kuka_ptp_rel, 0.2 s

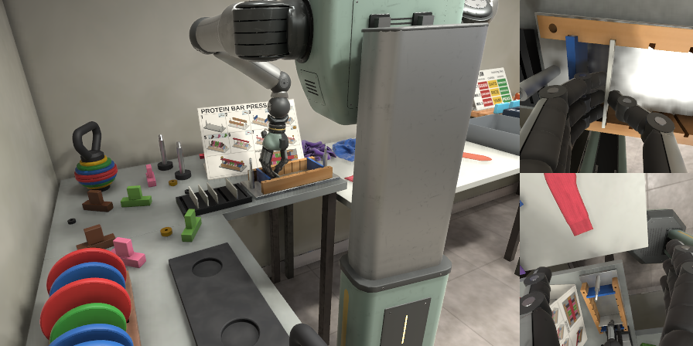R joints 126 55 -130 121 -71 12 -30, 453 -306 261, 1 0 -100, -100 -2 -1, 126, tips 0 -75 145, 23 74 147, 0 74 147, -23 74 147. L joints 92 16 -124 101 -63 -5 -86, 450 106 66, -1 11 -99, 17 -98 -11, 0, tips 0 9 144, 23 -7 146, 0 -8 146, -23 -8 146. Torso joints 904. Base. Camera -644 432 548, 89 -22 -39, -26 -96 -4

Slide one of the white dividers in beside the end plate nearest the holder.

L: PTP_REL {A1 -0.03, A2 -0.02, A3 -0.01, A4 -0.05, A5 0.02, A6 0.00, A7 -0.03}
L: GRIP(3.7)
L: SET_thumb({thumb_x 0.0, thumb_y 7.5, thumb_z 2.4})
L: SET_index({index_x 0.0, index_y -5.5, index_z 1.4})
L: SET_middle({middle_x 0.0, middle_y -5.4, middle_z 1.4})
L: SET_ring({ring_x 0.0, ring_y -5.2, ring_z 1.4})
